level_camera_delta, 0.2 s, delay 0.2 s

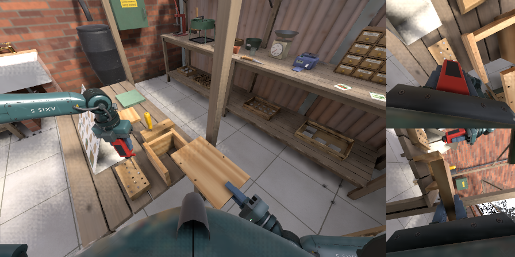R 124 488 207, -64 1 77, -1 -100 0, 18. L -271 429 341, 2 100 -1, 100 -2 0, 42. Base. Head 0 44. Camera 633, 0 70 72, 100 0 0

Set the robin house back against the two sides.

R502497502501501501482 L500479499500500500490 B500500500
